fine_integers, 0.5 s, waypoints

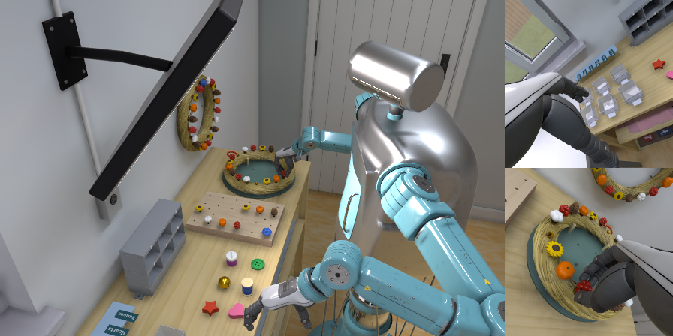R 316 -434 49, 1 0 -100, 81 -59 1, 17, tips 15 30 124, 22 61 126, 6 63 125. L 323 441 273, 0 0 -100, -100 0 0, 96, tips 15 12 123, 21 -106 124, 4 -106 125. Base. Camera 333 990 1026, 6 -83 -56, -100 -7 -1
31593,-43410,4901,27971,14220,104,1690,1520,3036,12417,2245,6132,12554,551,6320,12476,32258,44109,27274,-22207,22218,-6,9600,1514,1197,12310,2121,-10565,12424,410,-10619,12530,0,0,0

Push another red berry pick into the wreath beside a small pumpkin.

31295,-43391,2412,28035,14223,18,143,1893,6406,10923,2004,4214,11760,550,4786,11739,32276,44099,27245,-22203,22221,-6,9600,1513,1197,12310,2121,-10565,12424,410,-10619,12530,51,29,4
